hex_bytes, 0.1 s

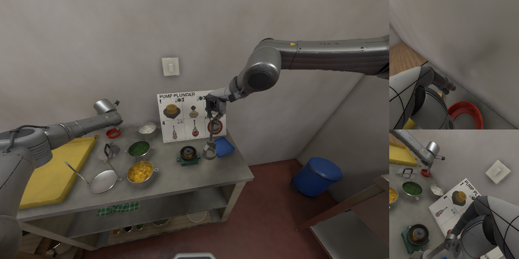R 73 294 408, -3 100 3, -66 -4 75, 0, tips 18 44 132, 18 59 133, 7 49 67, -11 46 60. L -550 538 658, 4 97 23, 98 0 -18, 101, tips 9 8 134, 26 -109 136, 6 -111 135, -11 -43 72. Base. Camera 603, 0 65 76, 100 0 0

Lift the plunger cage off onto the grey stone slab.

7E07BC8C1800800800FFF800800800800800800800800800800800800800800800800800800049800800800800800800800800800800800800800800800
